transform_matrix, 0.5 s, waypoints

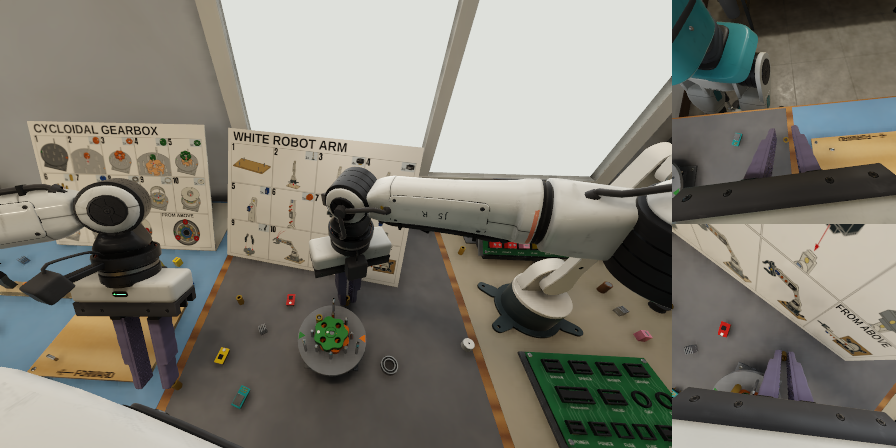R 417 88 29, 0 0 -100, 54 -84 0, 11. L 177 315 73, -45 -14 -88, -30 95 0, 29. Base. Head 18 44. Camera 148 25 496, 69 22 -69, 31 -95 0
right matrix: 0.840 0.543 -0.004 0.417 0.543 -0.840 -0.002 0.088 -0.004 -0.001 -1.000 0.029; gripper: 0.011
left matrix: -0.841 -0.304 -0.449 0.177 -0.270 0.953 -0.140 0.315 0.470 0.003 -0.883 0.073; gripper: 0.029
base: 0.000 0.000 0.000
head: 0.313 0.760

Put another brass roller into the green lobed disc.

right matrix: 0.849 0.528 -0.007 0.419 0.528 -0.849 -0.003 0.088 -0.007 -0.002 -1.000 0.054; gripper: 0.000
head: 0.311 0.760
